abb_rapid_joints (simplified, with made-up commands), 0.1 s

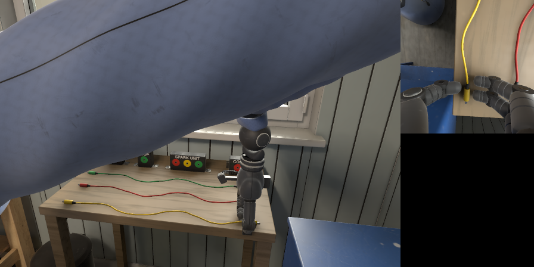R joints 28 119 -50 117 -62 14 118, 366 -779 1, 0 0 -100, 96 -28 0, 21, tips 0 -23 158, 15 21 159, -15 21 159. Torso joints 507. Base. Camera -171 -557 467, 93 -15 -34, -15 -99 2
MoveAbsJ [27.6,119.2,-49.9,116.6,-61.9,14.5,117.9], v10, fine, tool0;
g_MoveTo 21.5;
Set_thumb [0.0,-22.7,157.9];
Set_index [15.2,21.2,159.3];
Set_middle [-15.2,21.2,159.3];
Set_torso [507.2];
Set_base [0.0,0.0,0.0];

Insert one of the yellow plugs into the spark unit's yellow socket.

MoveAbsJ [27.5,118.9,-50.1,116.5,-61.7,14.3,117.9], v30, fine, tool0;
g_MoveTo 17.7;
Set_thumb [0.0,-18.8,158.8];
Set_index [15.2,18.4,160.3];
Set_middle [-15.2,18.4,160.3];
Set_base [0.0,-0.1,0.0];
